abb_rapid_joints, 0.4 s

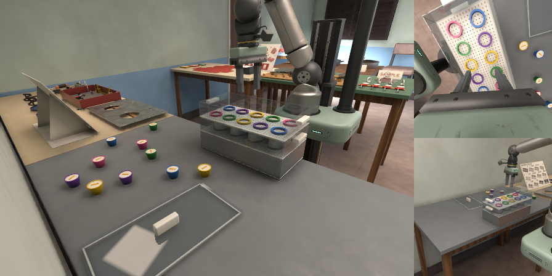R joints 79 28 91 114 -25 66 -52, 442 -24 241, 3 9 -100, 96 -28 0, 55. Torso joints 472. Base. Camera 1039 376 405, -63 -64 -43, -70 72 -4
MoveAbsJ [79.5,27.7,91.5,114.1,-25.4,66.0,-52.2], vmax, fine, tool0;
g_MoveTo 54.9;
Set_torso [471.7];
Set_base [0.0,0.0,0.0];

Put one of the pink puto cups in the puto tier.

MoveAbsJ [57.8,35.8,69.6,99.0,-28.3,60.4,-34.7], vmax, fine, tool0;
g_MoveTo 54.8;
